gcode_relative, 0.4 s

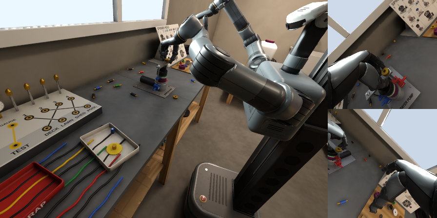R 480 -356 294, 0 0 -100, 100 0 0, 96, tips 17 -13 122, 29 106 123, 6 107 125, -18 107 121. L 575 -104 175, 6 -4 -100, -90 43 -7, 29, tips 17 -26 124, 26 -75 126, 6 -68 125, -13 -40 66. Base. Camera 364 736 442, 18 -80 -57, -94 -31 13

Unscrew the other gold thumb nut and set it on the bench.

T2 G91 G1 X11.6 Y-4.9 Z1.3 A0.4 B0.7 C0.1 S24.1
T2 M100 (index) -0.4 3.3 -0.3
T2 M100 (middle) 0.0 -1.8 0.2
M100 (base) 0.0 0.0 0.1
